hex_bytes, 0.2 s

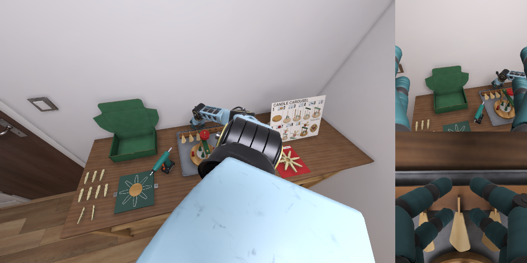R -3 703 665, -8 93 36, 98 0 21, 16, tips 19 -16 131, 19 16 131, -19 16 131, -19 -16 131. L -325 -31 -61, -2 7 100, 100 1 2, 112, tips 19 66 131, 19 -66 131, -19 -66 131, -19 66 131. Base. Head -63 49. Camera 799, 0 76 65, 100 0 0

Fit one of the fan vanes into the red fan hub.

7C67D389181481D809DAF800800800800800800800800800800800800800800800800800800000800800800800800800800800800800800800800800800800800
